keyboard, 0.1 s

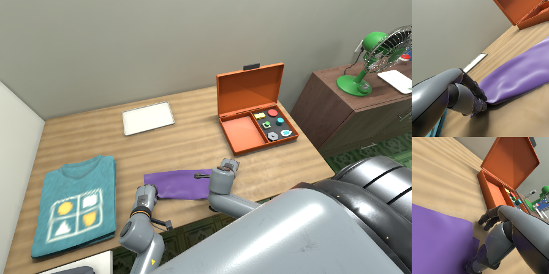R 86 737 326, 8 100 -2, 36 -1 93, 77, tips 17 -1 123, 28 95 124, 6 90 124, -16 90 122. L -206 728 237, -5 95 31, 15 32 -94, 0, tips 16 -40 125, 24 -54 125, 6 -52 126, -13 -48 121. Base. Camera 754, 0 81 58, 100 0 0

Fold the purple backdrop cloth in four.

R> s2 q1 z16 thumb 0 -1 0 index 0 -1 0
